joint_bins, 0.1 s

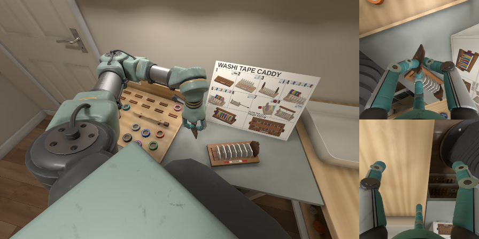R joints 84 94 -84 124 -125 108 86, 303 -469 151, 0 0 -100, 0 100 0, 142, tips 0 -82 147, 71 41 147, -71 41 147. L joints 74 56 -78 136 -142 113 72, 379 231 119, 13 -2 -99, 85 52 10, 10, tips 0 15 147, 6 -5 145, -14 -9 147. Torso joints 367. Base. Head 42 52. Camera 80 49 595, 46 41 -78, 66 -75 0

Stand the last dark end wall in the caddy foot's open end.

128 128 128 128 128 129 128 255 128 128 128 128 128 128 128 128 128 133 113 121 129 126 129 133 0 128 128 128 128 128 128 128 128 128 127 128 128 128 128 128
